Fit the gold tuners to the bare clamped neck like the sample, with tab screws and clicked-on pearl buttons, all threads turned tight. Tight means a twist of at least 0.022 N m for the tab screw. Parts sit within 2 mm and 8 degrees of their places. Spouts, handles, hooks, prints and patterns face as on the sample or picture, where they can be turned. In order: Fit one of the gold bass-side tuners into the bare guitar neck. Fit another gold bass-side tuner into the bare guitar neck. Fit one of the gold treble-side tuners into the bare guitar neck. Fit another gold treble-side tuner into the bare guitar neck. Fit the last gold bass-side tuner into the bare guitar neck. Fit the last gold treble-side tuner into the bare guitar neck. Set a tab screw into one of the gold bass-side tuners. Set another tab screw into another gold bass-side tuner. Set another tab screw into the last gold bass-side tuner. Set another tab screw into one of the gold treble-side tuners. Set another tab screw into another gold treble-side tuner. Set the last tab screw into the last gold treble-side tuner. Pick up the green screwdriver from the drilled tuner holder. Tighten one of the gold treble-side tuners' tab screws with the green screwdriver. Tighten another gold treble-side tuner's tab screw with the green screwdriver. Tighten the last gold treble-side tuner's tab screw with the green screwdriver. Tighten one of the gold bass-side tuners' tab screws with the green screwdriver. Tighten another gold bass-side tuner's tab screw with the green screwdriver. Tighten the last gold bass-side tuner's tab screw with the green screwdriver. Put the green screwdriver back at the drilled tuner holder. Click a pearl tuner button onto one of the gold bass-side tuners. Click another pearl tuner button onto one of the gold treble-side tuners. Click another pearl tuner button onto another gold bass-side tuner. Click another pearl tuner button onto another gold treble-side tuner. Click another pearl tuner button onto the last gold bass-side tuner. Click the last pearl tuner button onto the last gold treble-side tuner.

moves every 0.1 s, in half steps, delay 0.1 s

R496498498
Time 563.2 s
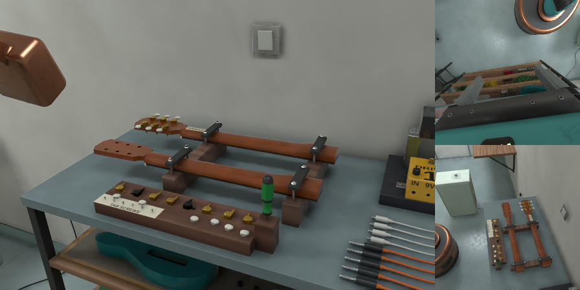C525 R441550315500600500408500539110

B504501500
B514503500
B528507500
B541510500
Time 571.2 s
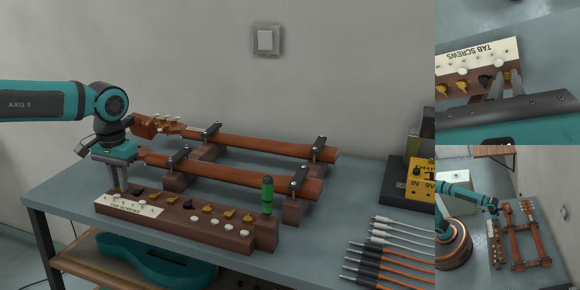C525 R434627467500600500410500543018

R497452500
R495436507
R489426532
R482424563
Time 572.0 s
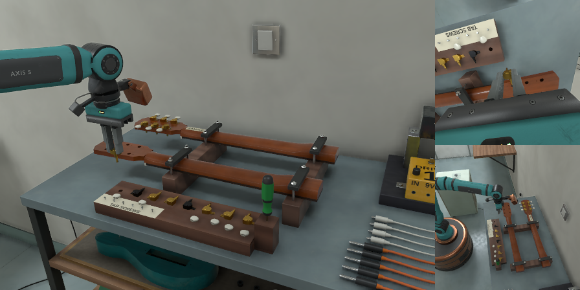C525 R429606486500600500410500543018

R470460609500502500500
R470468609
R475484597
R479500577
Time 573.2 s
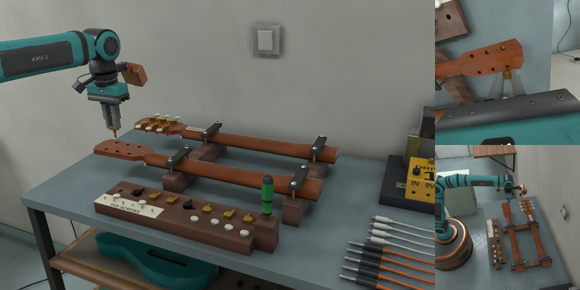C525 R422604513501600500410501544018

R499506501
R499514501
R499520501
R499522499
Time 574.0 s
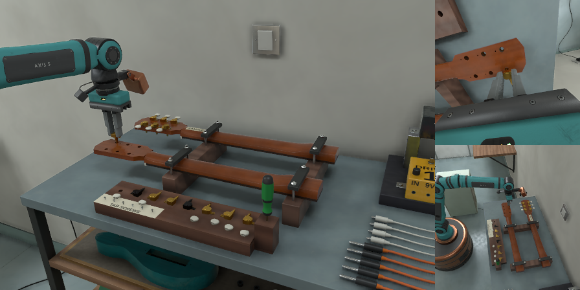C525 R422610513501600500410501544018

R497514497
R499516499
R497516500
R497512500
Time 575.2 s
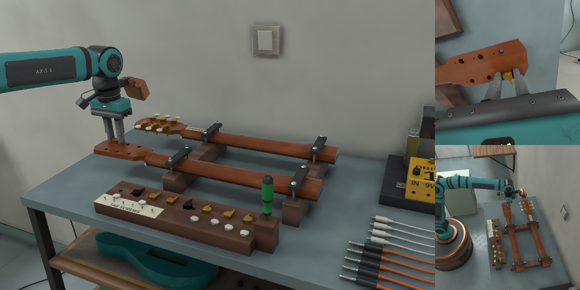C525 R422614513501600500410501544026

R510444485
R530430462
R552438438
R568458421
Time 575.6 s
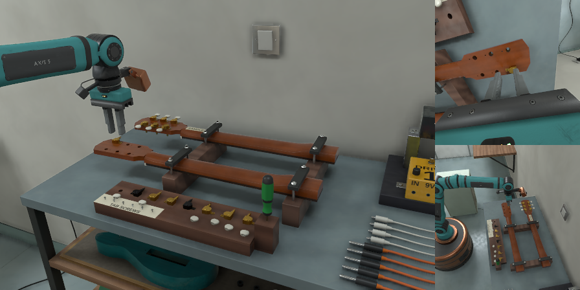C525 R427604507501600500410500544026

R575482414
R578498411
R578506411
R577508410
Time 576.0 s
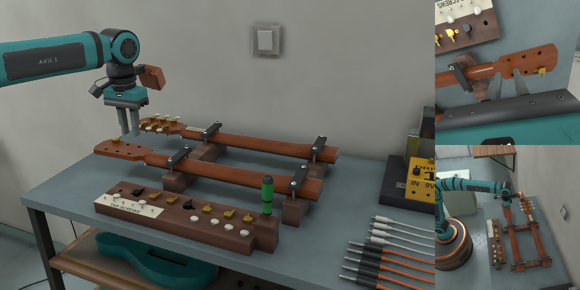C525 R442602492500600500410500544026

R577508410
R577506410
R577508410
R577508410
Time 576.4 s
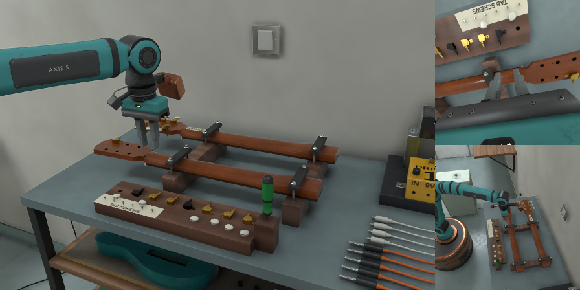C525 R457604475500600500410500544026

R577508410
R578508411
R578510411
R578512411
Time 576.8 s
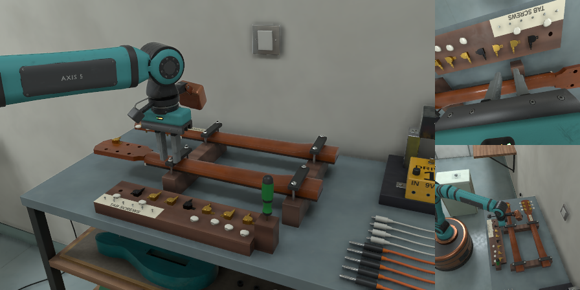C525 R472606459500600500410500544026

R574520412
R571532415
R561544427
R546556447
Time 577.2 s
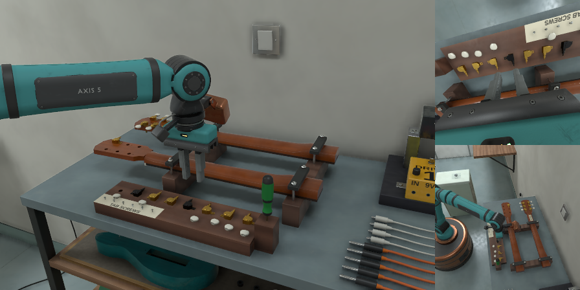C525 R486612444500600500410500544026

R525554468
R510544485
R502524493
hold
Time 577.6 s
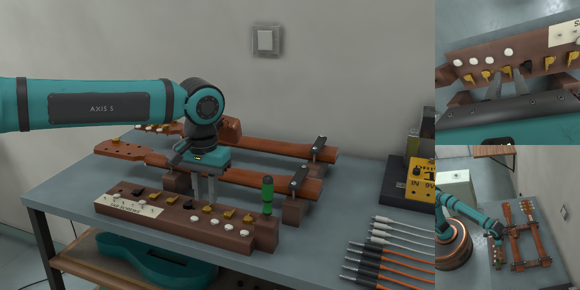C525 R490621440500600500410500544026

R497502500
R497498500
hold
hold
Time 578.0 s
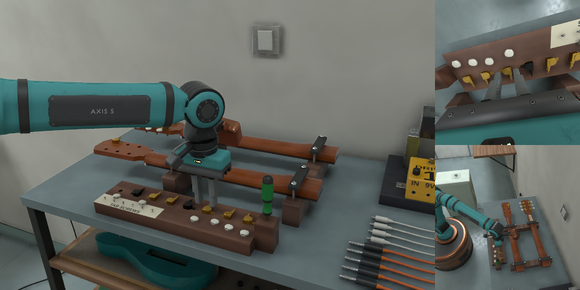C525 R490622440500600500410500544026

R499506499
R500516500
R500522500
R497520500
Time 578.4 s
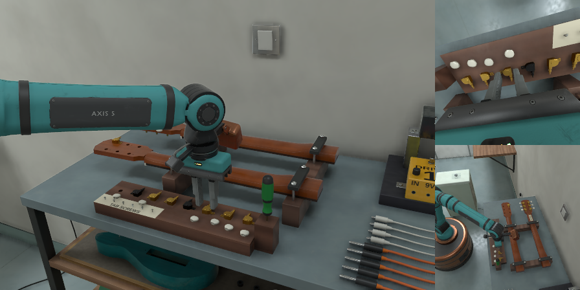C525 R490625440501600500410500544026

R496514498
R497508500
hold
R499500499
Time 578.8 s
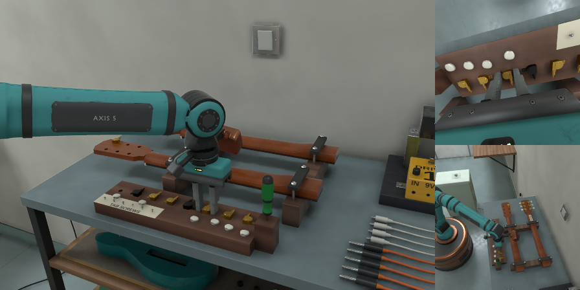C525 R490627440501600500410500544026

R497498497500500500474
hold
R497496500
hold
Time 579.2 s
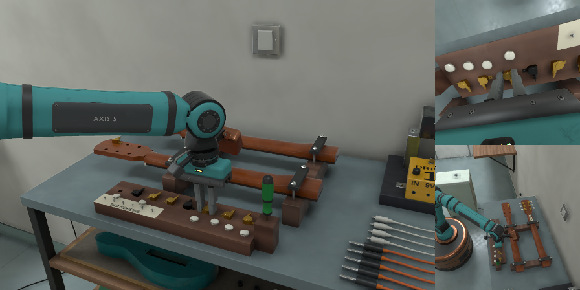C525 R490627440500600500410500544018

hold
hold
R499486499
R497472500
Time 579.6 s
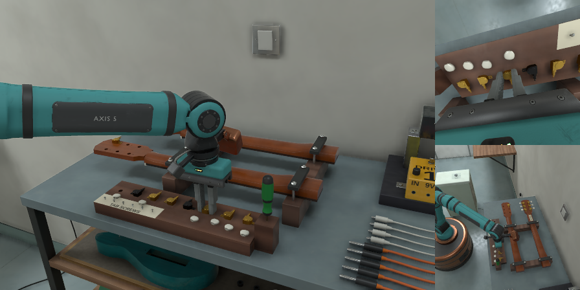C525 R490627440500600500410500544018

R497448500
R496430501
R488406508
R477392522
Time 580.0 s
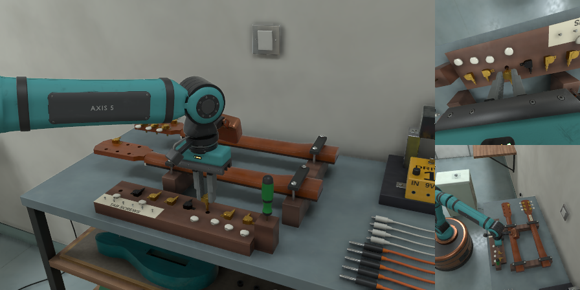C525 R489616440500600500410500544018

R460392542
R444406563
R432432579
R423454590
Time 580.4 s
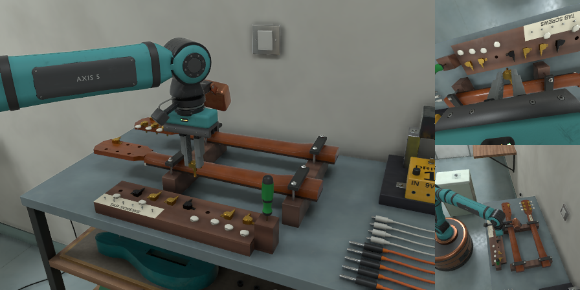C525 R481598451501600500410501544018

R419476595
R416488597
R414498596
R414502596
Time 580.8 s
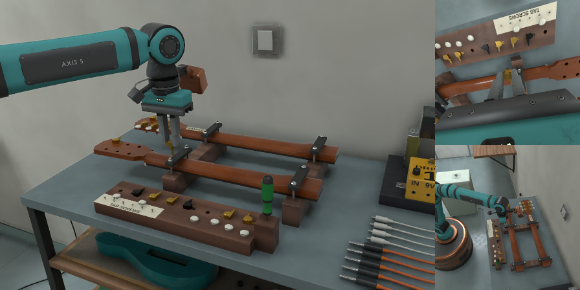C525 R466596468501600499410501544018

R416504597
R416504597
R416506597
R416506597
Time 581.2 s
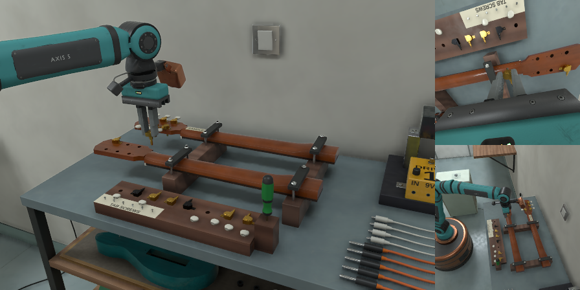C525 R450597486501600499410501544018

R416510597
R419516595
R429526579
R444532563
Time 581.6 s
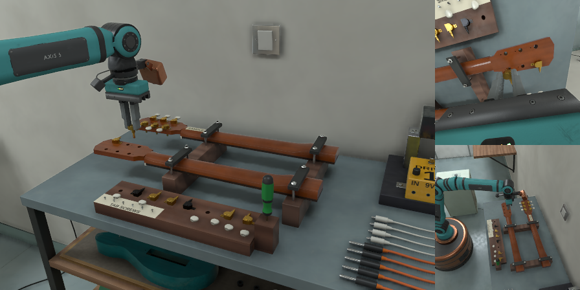C525 R436600504501600499410501544018

R466534537
R482530516
R493520504
hold
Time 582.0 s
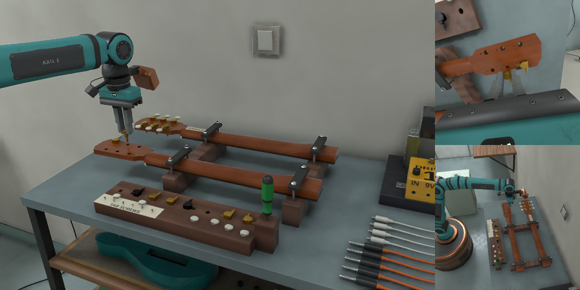C525 R431606509500600500410500544018

hold
R499496499
hold
R499498499
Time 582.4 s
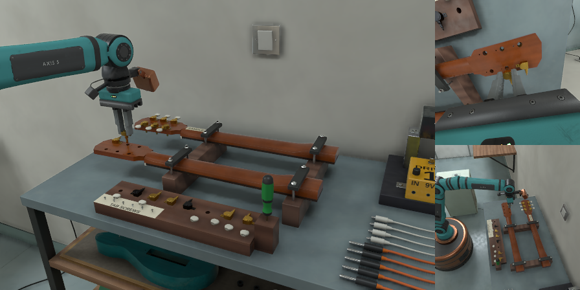C525 R431607509500600500410500544018

R499506499
R499516499
R499520499
R499520499
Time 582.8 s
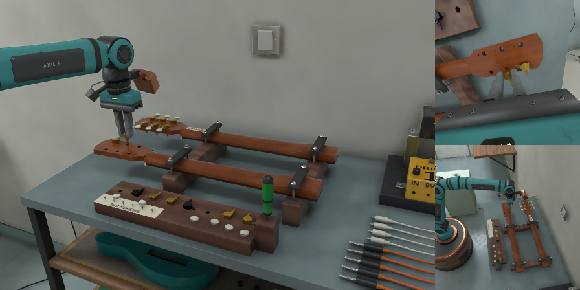C525 R431609509500600500410500544018

R499518499
R497516500
R497514500
R497514500
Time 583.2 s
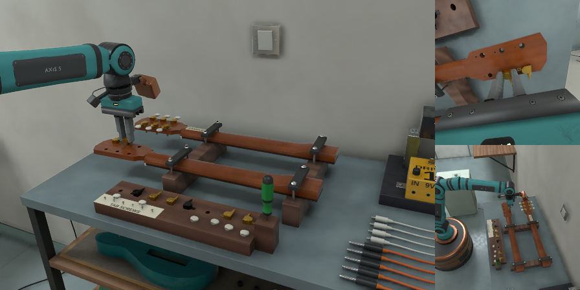C525 R431613509500600500410500544018

R499510499
hold
hold
hold
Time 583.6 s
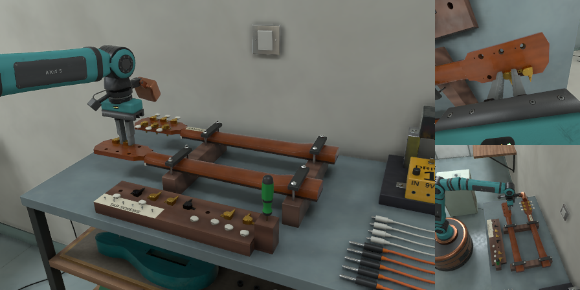C525 R432614509500600500410500544018

hold
R497498500500500500510
R497498500500500500508
hold
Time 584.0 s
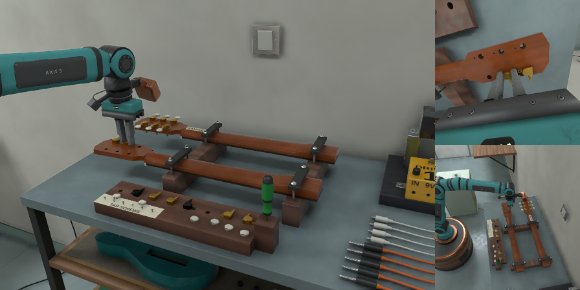C525 R432614509500600500410501544018

hold
hold
hold
hold
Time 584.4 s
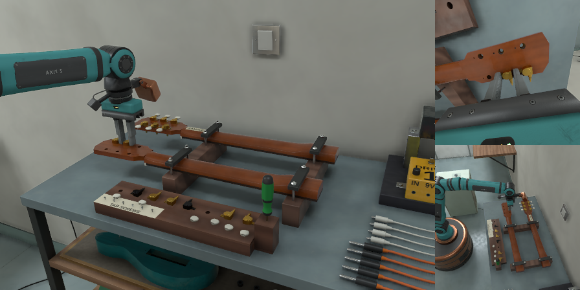C525 R431614509500600500410500544026

hold
R500486494
R503464492
R521450472
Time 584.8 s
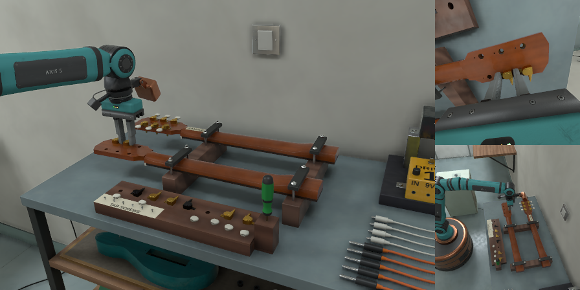C525 R432612508500600500410500544026

R546448444
R571458418
R583472404
R586484401
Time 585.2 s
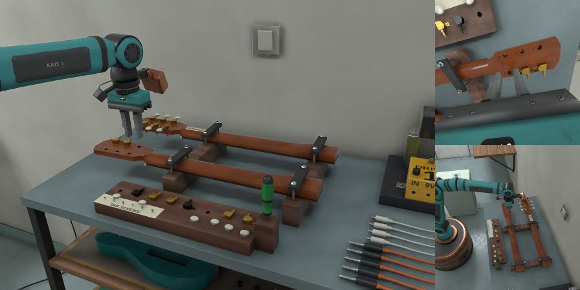C525 R443605496500600500410500544026

R585492400
R585494400
R585494400
R585494400
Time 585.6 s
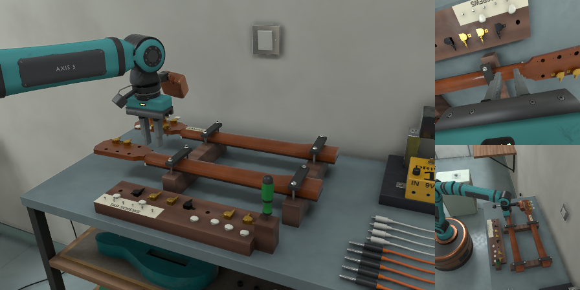C525 R459604478500600500410500544026

R585494400
R586494401
R586496401
R584504403
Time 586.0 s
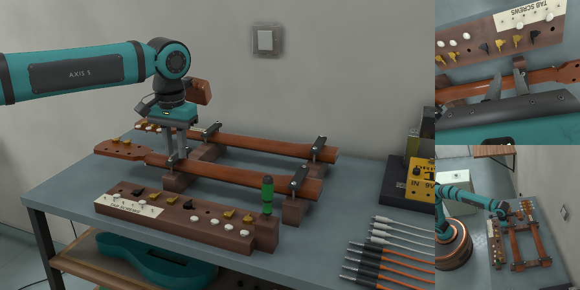C525 R476603460500600500410500544026

R584518406
R583534410
R580550415
R569560428
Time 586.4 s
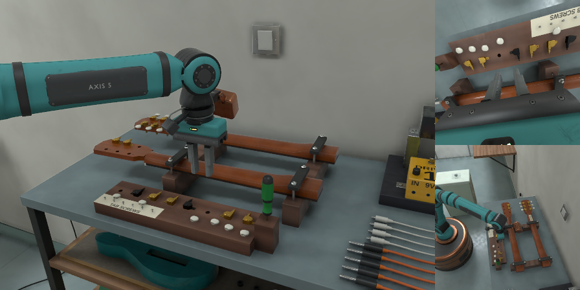C525 R492609443500600500410500544026

R556564443
R540554460
R524540475
R512524486
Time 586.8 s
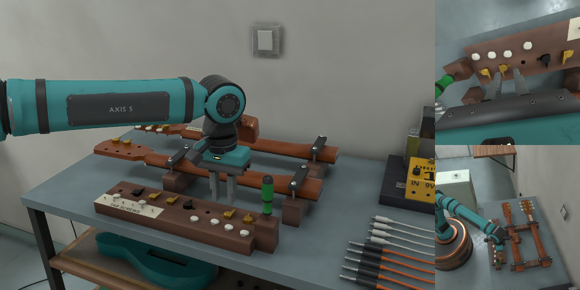C525 R501620435500600500410500544026

R503510494
hold
hold
hold
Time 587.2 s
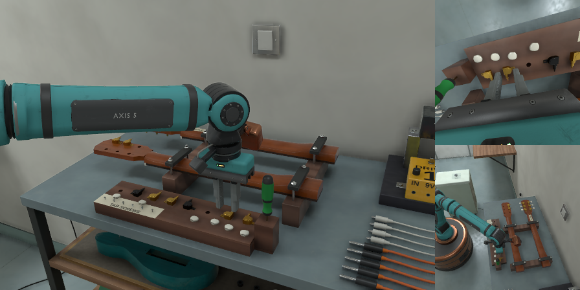C525 R501622434500600500410500544026

R499506499
R499518499
R499524499
R497520500
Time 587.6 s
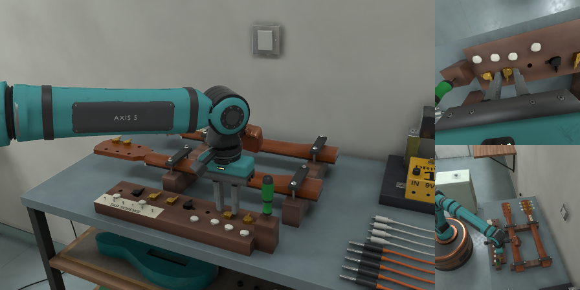C525 R502625434500600500410500544026

R497514500
R497508500
hold
hold
